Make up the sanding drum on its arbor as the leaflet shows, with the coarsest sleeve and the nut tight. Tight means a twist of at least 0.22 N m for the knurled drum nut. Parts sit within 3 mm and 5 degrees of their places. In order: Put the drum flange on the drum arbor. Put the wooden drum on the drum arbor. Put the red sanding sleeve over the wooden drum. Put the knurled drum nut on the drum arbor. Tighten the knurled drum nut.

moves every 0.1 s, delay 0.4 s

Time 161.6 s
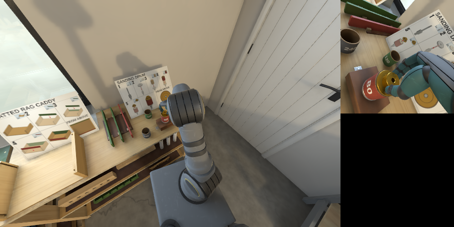C550 R491645380500600500412500547023t512520604i517556605m505555605e511554306

Rt510533486i499483494m500485493
Rt504515497i500492498m500494498
Rt500499500i500501500m499500500
R500500500m499501500
Rt501499500i499502500m500502500
Rt502499500i499502500m500502500
Rt502496500i500505500m500504500
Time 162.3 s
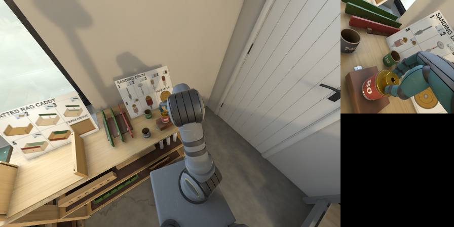C550 R491645380500600500411500547024t512519604i518556605m506555605e511554306

Rt502493499i501509500m500508500
Rt501495500i502506500
Rt500499500
hold
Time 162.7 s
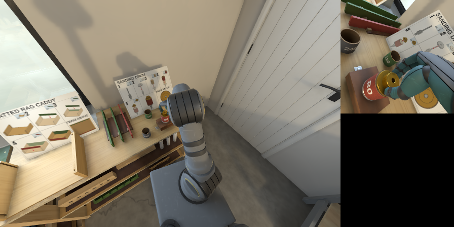C550 R491645380500600500412500547029t511517605i518558605m505557605e511554306

Ri501500500
Rt500501500
hold
hold
